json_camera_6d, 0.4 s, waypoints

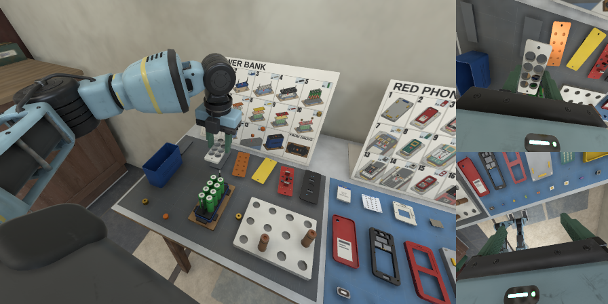R 389 185 149, 0 73 68, 88 32 -34, 110. L -26 -18 546, -1 72 69, 92 28 -28, 43. Base. Head 28 43. Camera 465, 0 -73 -68
{"right": {"position": [0.389, 0.185, 0.149], "rotation": [0.472, -0.601, 0.645, 0.881, 0.324, -0.344], "gripper": 0.110}, "left": {"position": [-0.026, -0.018, 0.546], "rotation": [0.393, -0.631, 0.669, 0.919, 0.281, -0.276], "gripper": 0.043}, "base": [0.000, 0.000, 0.000], "head": [0.490, 0.752]}

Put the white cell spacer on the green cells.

{"right": {"position": [0.389, 0.184, 0.149], "rotation": [0.473, -0.601, 0.645, 0.881, 0.323, -0.344], "gripper": 0.110}, "left": {"position": [-0.029, 0.033, 0.472], "rotation": [0.405, -0.621, 0.672, 0.914, 0.285, -0.287], "gripper": 0.034}, "base": [0.000, 0.000, 0.000], "head": [0.489, 0.752]}
